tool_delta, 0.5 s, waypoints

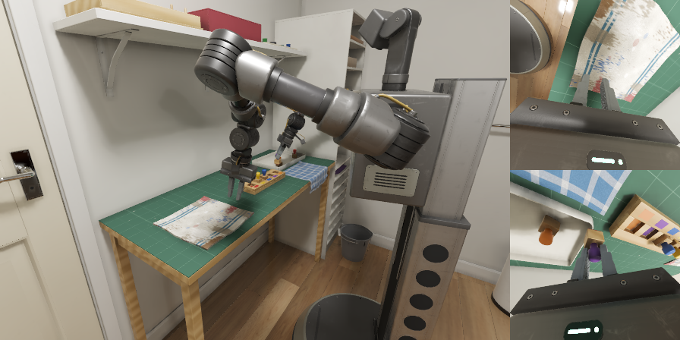R 123 391 1300, -44 90 -1, 3 0 -100, 20. L -72 371 772, -19 98 8, -92 -20 34, 22. Base. Camera 1263, 0 34 94, 100 0 0

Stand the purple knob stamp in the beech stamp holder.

R461602518506500512480 L500500500 B500500500
